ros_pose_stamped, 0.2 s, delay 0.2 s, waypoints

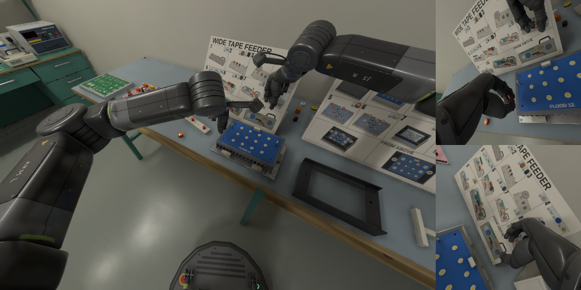R 617 -149 142, -5 -2 -100, 100 5 -5, 31, tips 15 23 124, 23 70 125, 6 70 126, -10 40 66, -21 39 59. L 520 22 97, 3 1 -100, -99 10 -3, 4, tips 15 -35 124, 24 -55 125, 6 -54 125, -10 -42 57, -22 -42 51. Base. Head 4 42. Camera 150 5 452, 63 5 -77, 7 -100 -1
right_pose: {position: {x: 0.6167, y: -0.1493, z: 0.1423}, orientation: {x: -0.688, y: -0.725, z: 0.023, w: 0.011}}
right_gripper: {position: 0.0313}
right_thumb: {thumb_x: 0.0146, thumb_y: 0.0233, thumb_z: 0.1241}
right_index: {index_x: 0.0234, index_y: 0.0697, index_z: 0.1252}
right_middle: {middle_x: 0.0058, middle_y: 0.0696, middle_z: 0.1256}
right_ring: {ring_x: -0.0102, ring_y: 0.0401, ring_z: 0.0658}
right_little: {little_x: -0.0210, little_y: 0.0394, little_z: 0.0593}
left_pose: {position: {x: 0.5202, y: 0.0222, z: 0.0967}, orientation: {x: -0.671, y: 0.742, z: -0.006, w: 0.013}}
left_gripper: {position: 0.0042}
left_thumb: {thumb_x: 0.0154, thumb_y: -0.0348, thumb_z: 0.1244}
left_index: {index_x: 0.0238, index_y: -0.0545, index_z: 0.1250}
left_middle: {middle_x: 0.0057, middle_y: -0.0535, middle_z: 0.1251}
left_ring: {ring_x: -0.0100, ring_y: -0.0418, ring_z: 0.0567}
left_little: {little_x: -0.0218, little_y: -0.0417, little_z: 0.0511}
base: {forward: 0.0000, left: 0.0000, turn_left: 0.000}
head: {pan: 0.071, tilt: 0.732}

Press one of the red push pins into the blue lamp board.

right_pose: {position: {x: 0.6164, y: -0.1485, z: 0.1424}, orientation: {x: -0.689, y: -0.724, z: 0.022, w: 0.011}}
right_gripper: {position: 0.0308}
right_thumb: {thumb_x: 0.0148, thumb_y: 0.0234, thumb_z: 0.1241}
right_ring: {ring_x: -0.0103, ring_y: 0.0403, ring_z: 0.0654}
right_little: {little_x: -0.0215, little_y: 0.0395, little_z: 0.0582}
left_pose: {position: {x: 0.5106, y: 0.0124, z: 0.0848}, orientation: {x: -0.671, y: 0.741, z: -0.006, w: 0.014}}
left_gripper: {position: 0.0000}
left_thumb: {thumb_x: 0.0154, thumb_y: -0.0428, thumb_z: 0.1225}
left_index: {index_x: 0.0228, index_y: -0.0514, index_z: 0.1240}
left_middle: {middle_x: 0.0055, middle_y: -0.0480, middle_z: 0.1227}
left_ring: {ring_x: -0.0101, ring_y: -0.0427, ring_z: 0.0558}
left_little: {little_x: -0.0211, little_y: -0.0408, little_z: 0.0519}
base: {forward: 0.0000, left: -0.0003, turn_left: 0.000}
